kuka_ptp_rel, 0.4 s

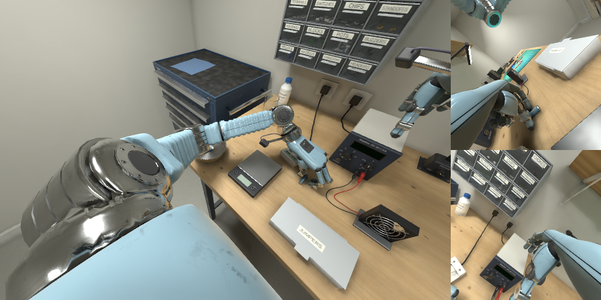R joints 84 40 -46 104 45 -99 66, 598 -17 274, 0 0 -100, 100 0 0, 108, tips 16 23 126, 25 155 127, 7 155 127, -11 156 122, -28 156 103. L joints 40 43 -29 90 94 -70 -64, 507 67 17, 12 -3 -99, 1 100 -3, 29, tips 17 -66 127, 25 -111 127, 6 -112 128, -9 -63 72, -20 -60 62. Torso joints 389. Camera 100 57 485, 45 49 -75, 73 -68 0

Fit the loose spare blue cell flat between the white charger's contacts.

L: GRIP(13.3)
L: SET_thumb({thumb_x -0.2, thumb_y -7.5, thumb_z -0.1})
L: SET_index({index_x 0.0, index_y 9.5, index_z 0.5})
L: SET_middle({middle_x 0.0, middle_y 8.7, middle_z 0.0})
